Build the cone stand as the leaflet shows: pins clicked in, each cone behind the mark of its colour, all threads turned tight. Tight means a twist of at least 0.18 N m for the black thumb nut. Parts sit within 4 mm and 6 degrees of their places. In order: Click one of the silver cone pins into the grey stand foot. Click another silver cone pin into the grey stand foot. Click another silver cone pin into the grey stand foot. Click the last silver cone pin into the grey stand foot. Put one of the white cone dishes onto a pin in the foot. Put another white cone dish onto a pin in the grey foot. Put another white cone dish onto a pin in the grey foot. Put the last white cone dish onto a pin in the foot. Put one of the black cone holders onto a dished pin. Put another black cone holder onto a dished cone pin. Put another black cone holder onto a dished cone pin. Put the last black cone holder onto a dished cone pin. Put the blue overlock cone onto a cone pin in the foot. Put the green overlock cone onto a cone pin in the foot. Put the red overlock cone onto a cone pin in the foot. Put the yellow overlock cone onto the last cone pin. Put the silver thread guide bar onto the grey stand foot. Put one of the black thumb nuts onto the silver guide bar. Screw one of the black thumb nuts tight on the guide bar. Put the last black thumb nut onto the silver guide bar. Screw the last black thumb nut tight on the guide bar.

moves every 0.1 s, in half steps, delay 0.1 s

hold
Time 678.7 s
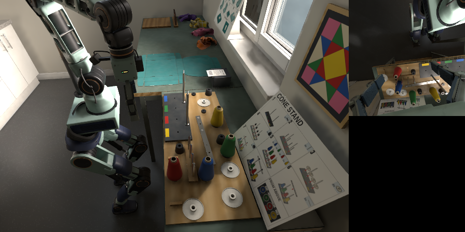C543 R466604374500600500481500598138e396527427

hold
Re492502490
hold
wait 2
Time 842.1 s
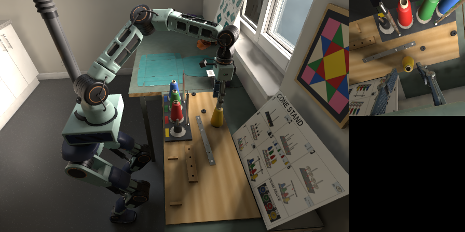C543 R549639427498600500494500600065e470563464

R512506503
R506502501
hold
hold
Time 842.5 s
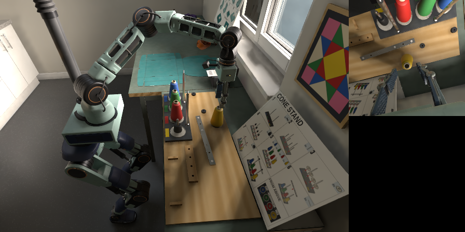C543 R552640427498600500494500600065e472565463

hold
hold
R500520500
R500540500
R498550499
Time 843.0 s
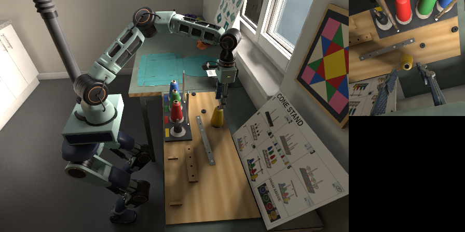C543 R552643427499600500494500600065e472565463

R498550499e506520513
R500542500
R500532500
R498520499
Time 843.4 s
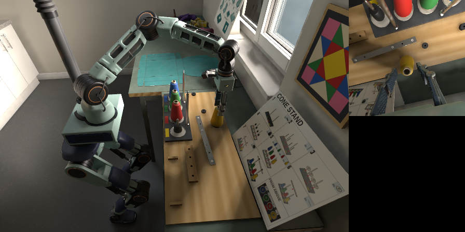C543 R552653427499600500494500600065e474569465

R500510500
R502504501
hold
hold
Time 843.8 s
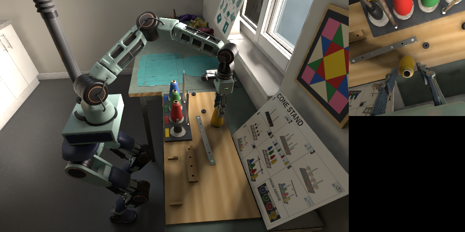C543 R552655427499600500494500600065e474570465

R500498500500500500469
hold
R500500500
hold
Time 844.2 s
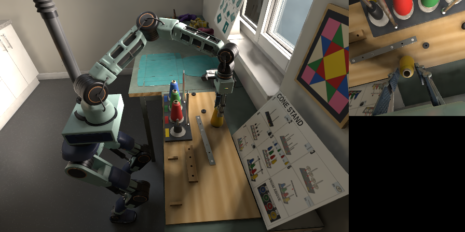C543 R552655427499600500494500600046e474570465

hold
hold
hold
R500500500500500500490
hold
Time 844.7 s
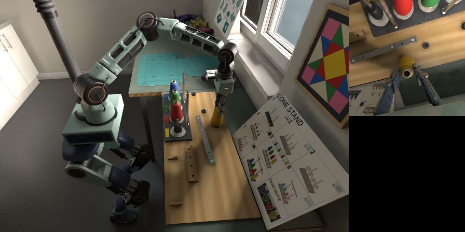C543 R552655427499600500494500600040e474570465

hold
hold
hold
R497480498
R488460493
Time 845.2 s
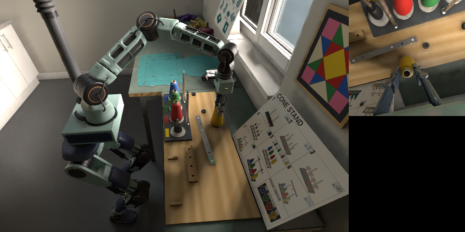C543 R552655427499600500494500600040e474570465

R467448478e473466498
R447446461e463458499
R435444454e456452495
R432444450e457452490
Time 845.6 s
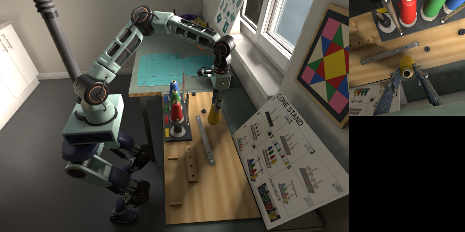C543 R545645422499600500494500600040e469563465

R432446450e456452488
R431446452e454454487
R427446454e451456489
R423450461e445460490
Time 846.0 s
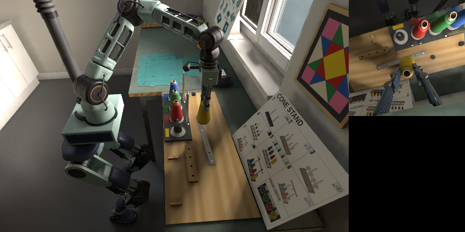C543 R530633412500600500494500600040e458552462

R420460478e437464500
R418472497e429472509
R428486515499500502500e435484519
R443496522e446494524
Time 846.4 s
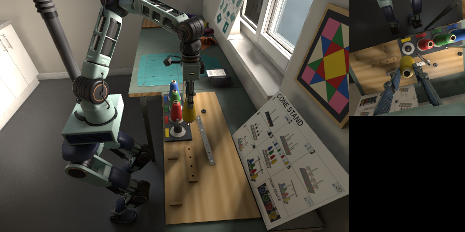C543 R512624407500600500494499600040e444543462

R457504521
R470508515
R485510505
R495510501
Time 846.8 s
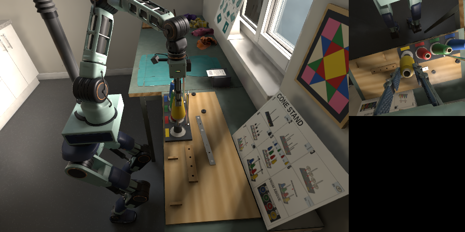C543 R502625411499600500494500600040e434543466

hold
hold
hold
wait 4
R502518501
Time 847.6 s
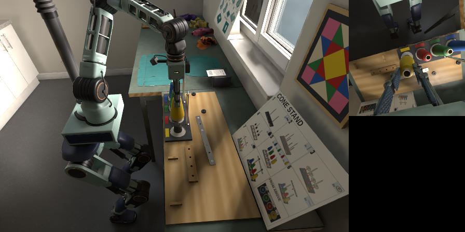C543 R501626411499600500494500600040e434543466

R502538501
R500554500
R500560500500500500500e521512508
R500558500
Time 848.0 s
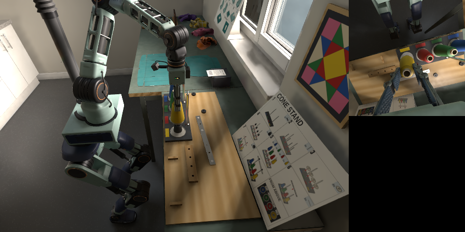C543 R502634411499600500494500600040e436544466

R502550501
R499538502
R499528502
R500524500
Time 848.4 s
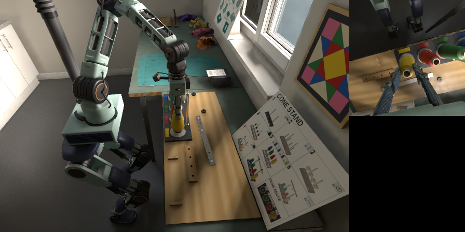C543 R502645412498600500494500600040e441546467

R500524500
R500518500
R500510500
R500506500
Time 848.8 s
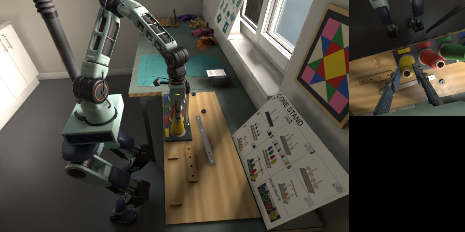C543 R502650412499600500494500600040e443546467

R500502500
hold
hold
R500500500500500500521
hold
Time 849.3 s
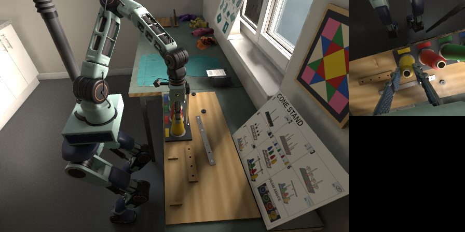C543 R502651412499600500494500600040e443546467

hold
hold
hold
hold
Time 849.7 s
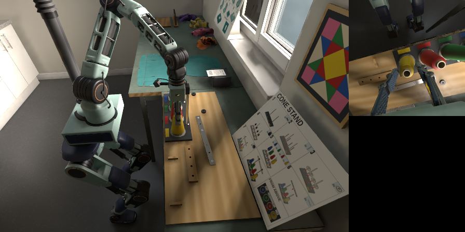C543 R502651412499600500494500600061e443546467

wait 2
R500478500e492500505
R501454498500500500483
R505436491500504500500
R506434483500510500500
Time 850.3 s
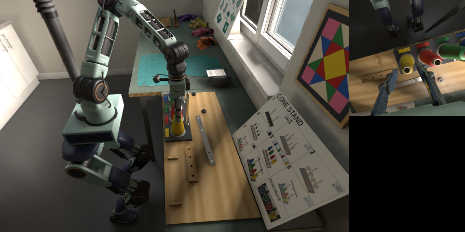C543 R502644411499600500494500600058e441546467

R507452476500520500500
R509478473500530500500e527512502
R514494469499534502500
R518502466499534502500
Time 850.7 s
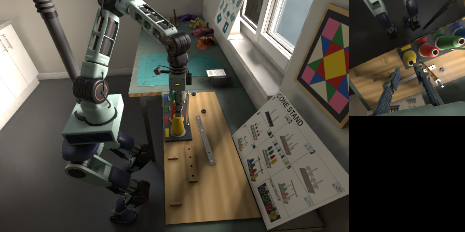C543 R504636406499600500512500599044e442545466

R520508470500534500500
R525514478500536500500
R527516486498534499500
R523516493498534499500e534528509
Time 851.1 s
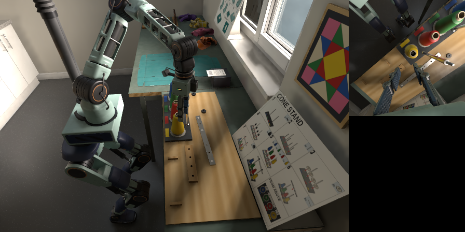C543 R509638400498600500538500593044e452550465

R521516496498534499500e531530511
R523518500500534500500e530530509
R525520501501534498500e528528508
R527522502499534497500
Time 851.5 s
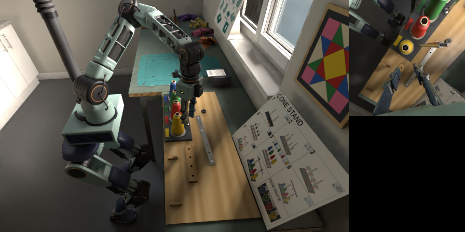C543 R514641400498600500561501579044e459556467

R527524505498534499500
R529524506500534500500
R531524507501534498500
R531526507501534498500e526534507
